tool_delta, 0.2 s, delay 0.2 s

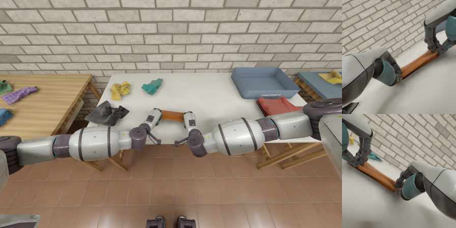R 100 651 456, -1 82 58, 0 -58 82, 0, tips 22 52 151, 33 69 154, 6 68 153. L -74 649 475, 17 82 55, -23 57 -79, 0, tips 20 -53 151, 27 -70 155, 5 -66 152. Base. Head 0 52. Camera 1484, 0 79 62, 100 0 0

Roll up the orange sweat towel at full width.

R499500501500500500501t503524490i497483493m500492497 L500500502500500500500t505477490i502520492m501505498 B500500500 E500500
